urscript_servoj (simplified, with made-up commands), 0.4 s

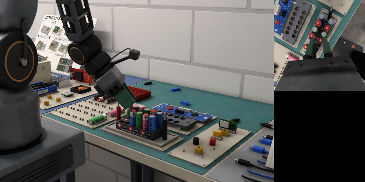R joints -11 23 137 -82 36 142, 419 -42 904, 31 -54 -78, -84 -54 4, 22. Torso joints 515. Base. Camera -319 -603 1213, 78 56 -29, 58 -81 -1
servoj([-0.1932, 0.3961, 2.3866, -1.4241, 0.6360, 2.4860])
rq_move(195)
set_torso([0.515])
set_base([0.000, 0.000, 0.0000])

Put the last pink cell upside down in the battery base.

servoj([-0.2115, 0.3025, 2.3848, -1.4718, 0.6555, 1.9283])
set_base([0.000, 0.000, -0.0003])
